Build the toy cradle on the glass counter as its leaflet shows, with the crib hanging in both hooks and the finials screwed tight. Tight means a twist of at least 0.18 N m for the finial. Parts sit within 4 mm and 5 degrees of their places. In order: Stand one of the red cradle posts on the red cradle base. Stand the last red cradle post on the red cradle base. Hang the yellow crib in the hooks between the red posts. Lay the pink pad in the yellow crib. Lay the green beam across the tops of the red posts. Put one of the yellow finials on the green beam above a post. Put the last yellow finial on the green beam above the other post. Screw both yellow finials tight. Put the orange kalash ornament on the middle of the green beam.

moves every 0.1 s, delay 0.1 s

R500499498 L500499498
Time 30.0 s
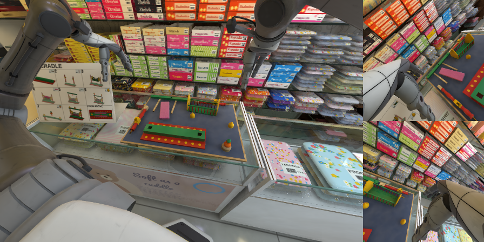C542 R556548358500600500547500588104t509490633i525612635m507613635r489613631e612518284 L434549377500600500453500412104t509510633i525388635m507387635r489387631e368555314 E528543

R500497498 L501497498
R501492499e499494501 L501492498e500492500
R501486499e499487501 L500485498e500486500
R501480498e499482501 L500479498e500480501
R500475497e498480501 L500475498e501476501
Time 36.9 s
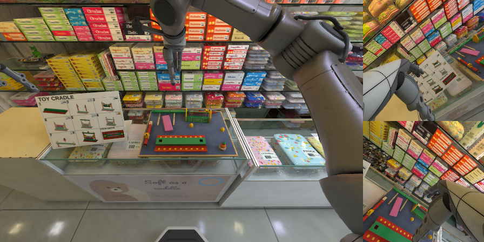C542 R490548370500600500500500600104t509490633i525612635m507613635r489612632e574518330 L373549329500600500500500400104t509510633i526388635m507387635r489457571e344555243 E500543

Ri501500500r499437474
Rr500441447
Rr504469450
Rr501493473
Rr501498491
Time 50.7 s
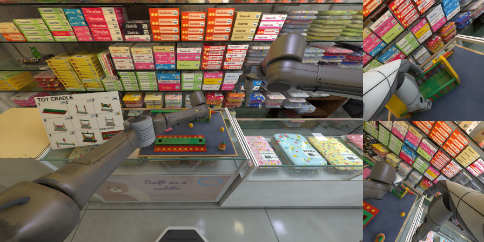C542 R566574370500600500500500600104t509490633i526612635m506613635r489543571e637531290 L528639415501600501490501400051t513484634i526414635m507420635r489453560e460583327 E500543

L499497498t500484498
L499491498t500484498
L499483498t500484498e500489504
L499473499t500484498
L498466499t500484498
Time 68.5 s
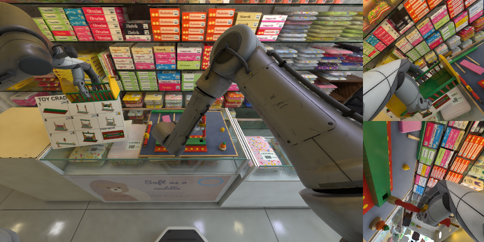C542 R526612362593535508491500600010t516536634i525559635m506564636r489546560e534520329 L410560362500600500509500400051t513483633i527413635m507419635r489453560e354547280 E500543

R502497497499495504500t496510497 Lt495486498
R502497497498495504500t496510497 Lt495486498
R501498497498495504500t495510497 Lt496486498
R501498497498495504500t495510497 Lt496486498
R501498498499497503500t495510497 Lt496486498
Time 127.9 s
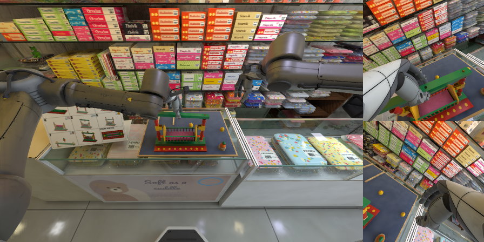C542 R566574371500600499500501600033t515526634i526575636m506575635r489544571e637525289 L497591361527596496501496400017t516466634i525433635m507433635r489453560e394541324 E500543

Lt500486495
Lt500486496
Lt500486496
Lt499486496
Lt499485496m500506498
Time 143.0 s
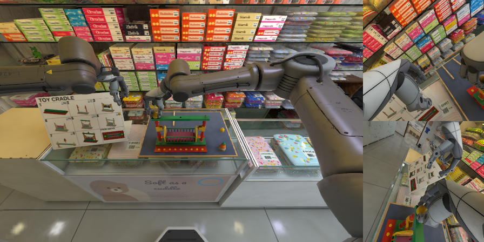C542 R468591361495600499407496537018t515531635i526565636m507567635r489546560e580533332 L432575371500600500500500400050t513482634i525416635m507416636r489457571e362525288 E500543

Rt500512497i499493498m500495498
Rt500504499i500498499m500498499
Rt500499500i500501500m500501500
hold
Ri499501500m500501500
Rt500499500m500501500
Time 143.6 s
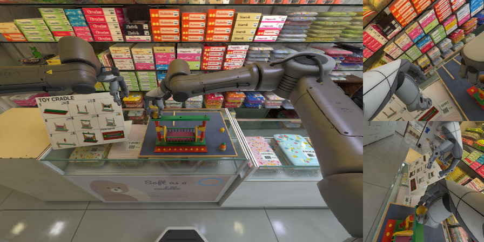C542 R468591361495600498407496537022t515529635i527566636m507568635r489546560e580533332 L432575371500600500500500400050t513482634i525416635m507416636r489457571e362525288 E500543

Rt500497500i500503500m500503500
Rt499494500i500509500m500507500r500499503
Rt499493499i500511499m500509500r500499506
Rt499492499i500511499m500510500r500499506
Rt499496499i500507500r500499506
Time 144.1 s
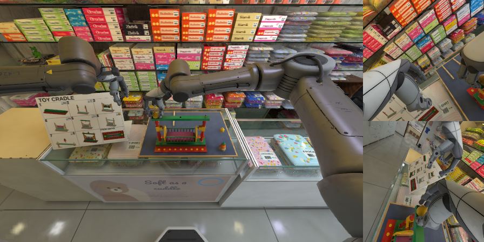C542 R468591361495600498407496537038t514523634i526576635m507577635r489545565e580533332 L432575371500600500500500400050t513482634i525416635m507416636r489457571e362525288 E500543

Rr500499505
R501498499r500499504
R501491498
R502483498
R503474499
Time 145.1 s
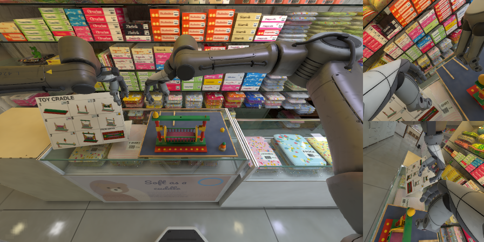C542 R477570364495600499407496537046t514520634i526582635m507582635r489544571e589520327 L432575371500600500500500400050t513482634i525416635m507416636r489457571e362525288 E500543

R544474510
R546481511500500499500
R546488512e526499487
R546492512
R548495511500500498500
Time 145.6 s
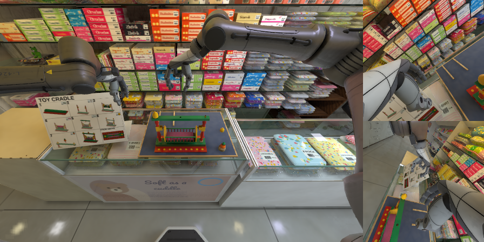C542 R500560370496600499407496537046t514520634i526582635m507582635r489544571e605518318 L432575371500600500500500400050t513482634i525416635m507416636r489457571e361525288 E500543

R550499512
R551499513
R551500513500500499500e520506487
R549503512e517505488
R546506510e515507490
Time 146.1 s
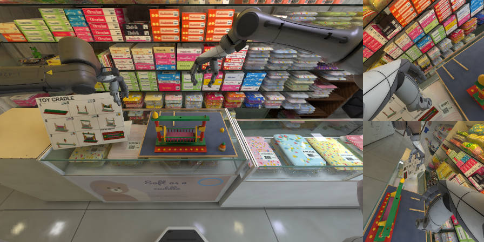C542 R527559377497600500407497536046t514520634i526582635m507582635r489544571e618522310 L432575371500600500500500400050t513482634i525416635m507416636r489457571e361525288 E500543

R542512510500500499500
R537518509
R532525507500500499500
R527530506
R522537505500500499500e506515498
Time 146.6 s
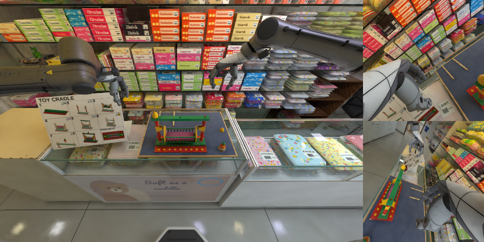C542 R548569383498600500407498536046t514520634i526582635m507582635r489544571e625529305 L432575371500600500500500400050t513482634i525416635m507416636r489457571e361525288 E500543

R518543504
R516547503
R514548503
R513549503
R513549502501500499500e500520503
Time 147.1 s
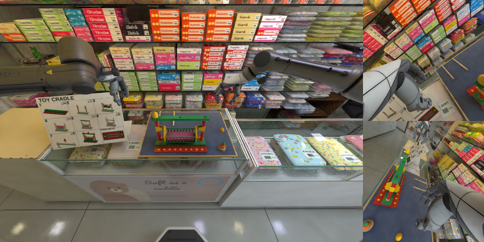C542 R557594386499600499407499536046t514520634i526582635m507582635r489544571e628541304 L432575371500600500500500400050t513482634i525416635m507416636r489457571e361525288 E500543

R514549502
R513548502
R513549502
R513547502
R511539502
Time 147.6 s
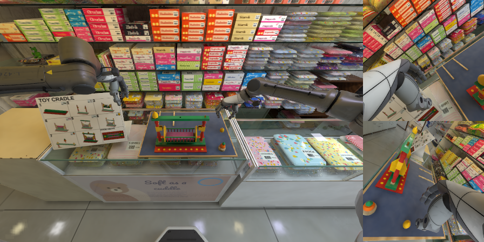C542 R565622388499600500407499536046t514520634i526582635m507582635r489544571e628554305 L432575371500600500500500400050t513482634i525416635m507416636r489457571e361525288 E500543

R508527501e496513503
R504513499
R501502499
hold
hold
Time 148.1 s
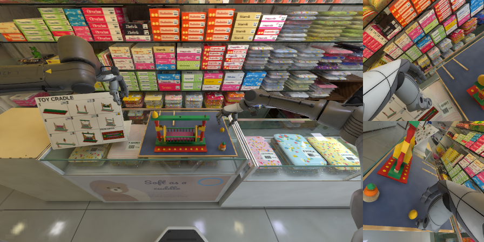C542 R568632388499600500407499536046t514520634i526582635m507582635r489544571e628556305 L432574371500600500500500400050t513482634i525416635m507416636r489457571e361525288 E500543

hold
hold
R499499499
hold
R499498499
hold
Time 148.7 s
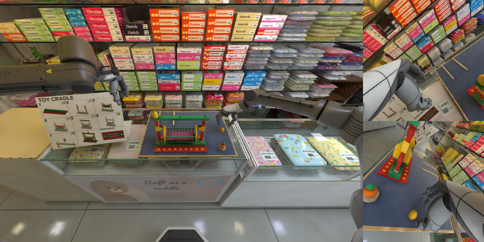C542 R567632388499600500407499536046t514520634i526582635m507582635r489544571e628556305 L432575371500600500500500400050t513482634i525416635m507416636r489457571e361525288 E500543

R500499499
hold
R500506499
R499519498500500499500
R498525498
R499523498
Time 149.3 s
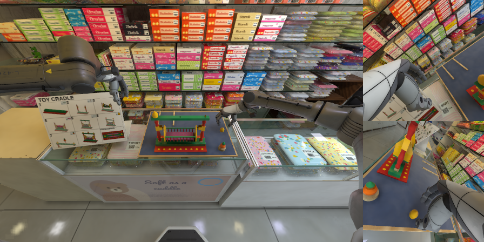C542 R567637388500600500407500536046t514520634i526582635m507582635r489544571e626560306 L432574371500600500500500400050t513482634i525416635m507416636r489457571e361525288 E500543

R500518499
R500516498
R500511498
hold
R500500499
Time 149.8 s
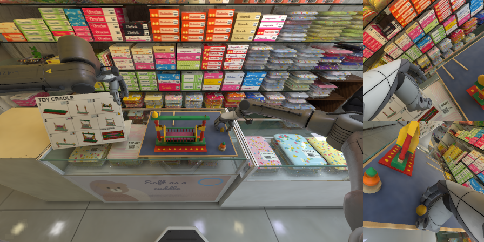C542 R567646388500600500407500536046t514520634i526582635m507582635r489544571e625565307 L432574371500600500500500400050t513482634i525416635m507416636r489457571e361525288 E500543

Rt500501500i499498500m500499500
Rt501504500i499495500m500495500
hold
Rt501504500i500495500m500495500
Rt500503500i500495500m500495500
Rt500503500i500494500m500495500
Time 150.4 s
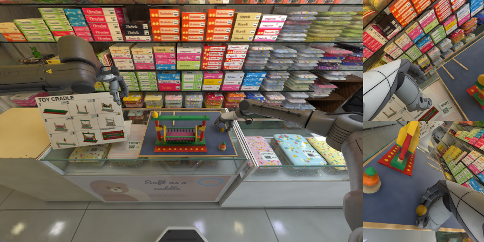C542 R567646388500600500407500536036t514524634i526578636m507576635r489544571e625565307 L432575371500600500500500400050t513482634i525416635m507416636r489457571e361525288 E500543

Rt500503500i500494499m500495500
Rt500503500i500494499m500495500
Rt500503500i500495500m500495500
Rt500503500m500495500
Rt501504500i500496500m500495500
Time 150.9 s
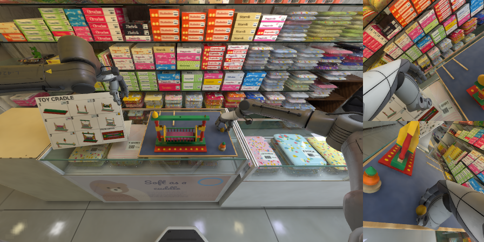C542 R567646388500600500407500536024t515528634i526570635m507568635r489544571e625565307 L432575371500600500500500400050t513482634i525416635m507416636r489457571e361525288 E500543

Ri500495500m500495500
Rt500499500i500495500m500500499
Rt500503499i500499499m500498499
Rt501510498i499498499m500496498r500500498
Rt501515497i499496498m500494498r500500497
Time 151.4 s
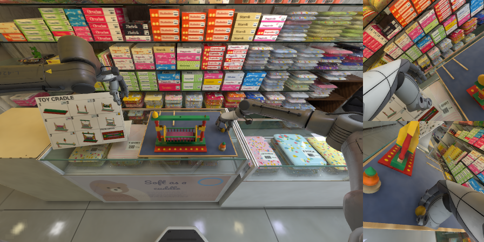C542 R567646388500600500407500536021t515528634i526567635m507565635r489544571e625565307 L432575371500600500500500400050t513482634i525416635m507416636r489457571e361525288 E500543

Rt501515496i499494498m500493497r500500497
Rt501514496i499493498r500500497
Rt501514496m499492497r500500497
R500499499t501514497r500500497
R500492499t501514497r500501497
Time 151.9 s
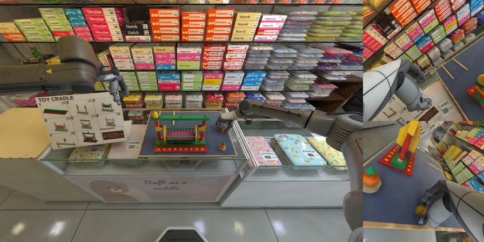C542 R567646388500600500407500536019t515531634i526567635m507565635r489544566e625565307 L432575371500600500500500400050t513482634i525416635m507416636r489457571e361525288 E500543

R500483498t501514496r500501497
R499472498t501514496r500501497e502483501
R498464498t501514496
R495457496t501514496r500501498
R492454494t501514496
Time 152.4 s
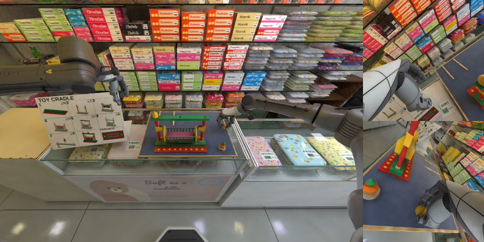C542 R567633388500600500407500536019t515531634i526567635m506565635r489545561e628556305 L432575371500600500500500400050t513482634i525416635m507416636r489457571e361525288 E500543

R491451494t501514496r500501499
R490451493t501514496e501475500 Le501502503
R489450492t501514496e500473499
R490450492t501514496
R489451492t500514496m500493497
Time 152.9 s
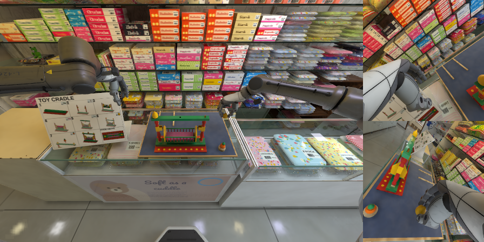C542 R561607384501600501407500536018t515531634i526567635m506565635r489546560e630542303 L432575371500600500500500400050t513482634i525416635m507416636r489457571e361526288 E500543

R489453492t500514496
R489458491499500500500t500514496
R487462490t500514496e496483501
R480465486t500514496e495481501
R473469482t500514496
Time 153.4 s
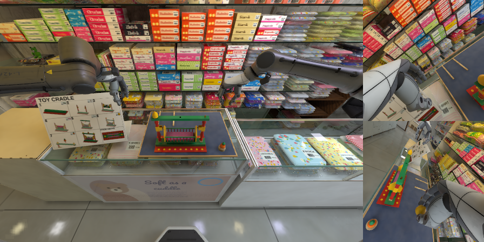C542 R554584380500600500407500536019t515531634i526567635m507565635r489546560e629531301 L432575371500600500500500400050t513482634i525416635m507416636r489457571e361526288 E500543

R467482477t500514496
R462495474t500514496
R460505472t500514496
R461511473t500514496
R469517478t500514496
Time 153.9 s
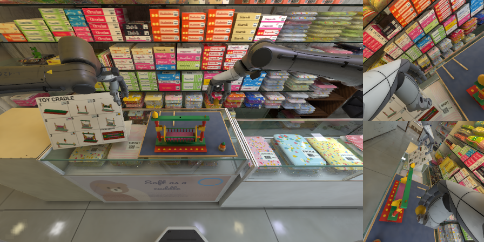C542 R535579367501600500407501536019t515531634i526567635m507565635r489546560e626529305 L432575371500600500500500400050t513482634i525416635m507416636r489457571e361526288 E500543

R480520485t500514496e494506508
R490517492t500514496
R498513497500500501500t500514496
R501507498t500514497
Rt500514497
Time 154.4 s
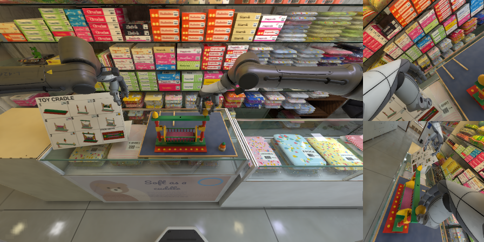C542 R527588362501600500407501536019t515531634i526567635m507565635r489546560e625531307 L432575371500600500500500400050t513482634i525416635m507416636r489457571e361526288 E500543

Rt500514496
Rt500514496
R501500499t500514496
R502501499501500500500t500514496
R503501499503500500500t500514496
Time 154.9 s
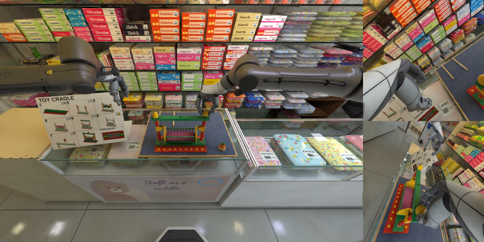C542 R527588362500600500407500536019t515531634i526567635m507565635r489546560e625532306 L432575371500600500500500400050t513482634i525416635m507416636r489457571e361526288 E500543

R502502498t500514496
R501503498t500514496
R500504499t500514496
R500503500t500514496m500493498
R500504499t500514496
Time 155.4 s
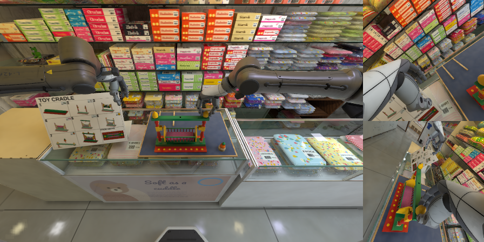C542 R528590362500600502407499536018t515531634i526566635m507564635r489546560e626532306 L432575371500600500500500400050t513482634i525416635m507416636r489457571e361526289 E500543

R500506499t500514496
Rt500514496
R501504499500500500500t500514496
Rt499514496
Rt499513497
